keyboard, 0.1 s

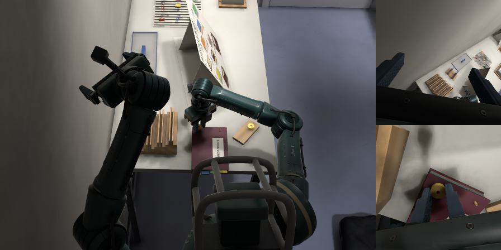R 61 1273 925, -1 100 0, 79 1 61, 24. L -166 680 633, -51 52 68, 72 -17 67, 110. Base. Camera 1331, 1 81 59, 100 -1 0

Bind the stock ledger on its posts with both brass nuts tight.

R> f2 x23
